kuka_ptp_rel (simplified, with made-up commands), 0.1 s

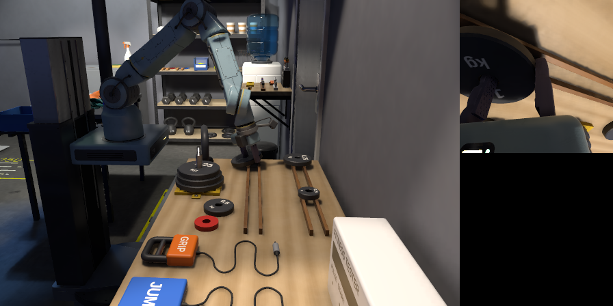R joints 8 46 -23 108 57 30 51, 566 -210 41, 29 0 -96, 61 -77 19, 47. Torso joints 511. Base. Camera 560 -1329 424, -7 95 -31, 100 7 -1

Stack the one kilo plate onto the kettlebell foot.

PTP_REL {A1 -1.08, A2 -1.39, A3 -2.56, A4 0.60, A5 -1.70, A6 1.80, A7 3.52}
GRIP(37.4)
